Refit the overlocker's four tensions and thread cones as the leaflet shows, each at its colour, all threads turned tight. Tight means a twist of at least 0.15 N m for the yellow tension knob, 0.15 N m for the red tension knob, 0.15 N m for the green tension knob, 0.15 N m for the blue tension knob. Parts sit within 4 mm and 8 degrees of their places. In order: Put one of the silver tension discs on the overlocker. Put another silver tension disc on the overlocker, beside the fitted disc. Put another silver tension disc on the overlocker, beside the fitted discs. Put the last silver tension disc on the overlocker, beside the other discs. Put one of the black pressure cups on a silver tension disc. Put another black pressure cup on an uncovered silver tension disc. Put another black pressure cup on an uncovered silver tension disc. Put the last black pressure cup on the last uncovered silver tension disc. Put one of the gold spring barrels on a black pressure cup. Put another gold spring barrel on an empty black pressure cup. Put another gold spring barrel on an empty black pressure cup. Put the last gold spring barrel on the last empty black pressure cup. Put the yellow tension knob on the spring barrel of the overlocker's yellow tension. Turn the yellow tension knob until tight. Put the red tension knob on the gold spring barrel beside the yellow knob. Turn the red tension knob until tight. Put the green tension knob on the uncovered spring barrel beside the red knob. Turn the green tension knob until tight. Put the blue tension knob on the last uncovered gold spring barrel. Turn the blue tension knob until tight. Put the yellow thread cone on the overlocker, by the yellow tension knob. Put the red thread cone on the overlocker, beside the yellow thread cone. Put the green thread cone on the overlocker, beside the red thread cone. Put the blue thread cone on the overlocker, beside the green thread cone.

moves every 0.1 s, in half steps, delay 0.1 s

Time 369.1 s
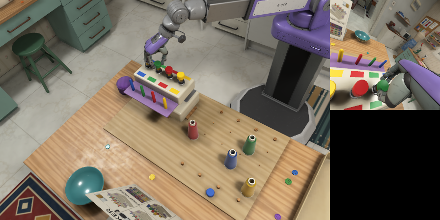C553 R472693454501600499400501492023t515527622i524565623m506566623r492529570l484530560e524646473

R501500502503618500500t501512497r500499496
R501498502503618500500r500499496l500500498
R501498502503618500500
R504500502503618500500
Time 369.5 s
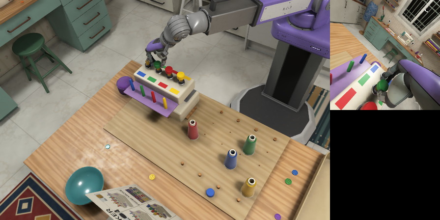C553 R472693454500600499425501566023t515527622i524565623m506566623r492528566l483530557e519645454

R502500503502616499500t501509497i499495499m500494498r500500498
R503498500502598499500t500503499i500498499m500498499r500501500
R503498500502578499500t499500500i500501500m500501500r500500501
R503498500500544497500t500499500l500500501
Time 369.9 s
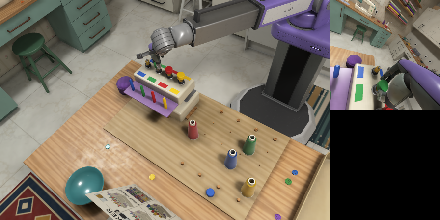C553 R472693454498600500484500599025t515526622i524566623m507567623r492528566l483530557e505645443

R501498502500514497500i500501500m500501500
R502500503500478497500t500499500
R503502500500446500500t500497500i500503500m500503500
R503502500500416500500t500494500i500506500m500506500r500501503l500500502
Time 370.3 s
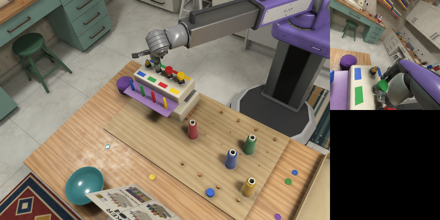C553 R472693454500600500475500597029t515525622i524568623m507569623r492528567l483530557e506645444

R501500502500396500500r499502505l500500505
R501500502500384500500t500498500r500501505l499501510
R502500503500380503500i499502500r499502507l499502510
R502500503500380503500r500501503
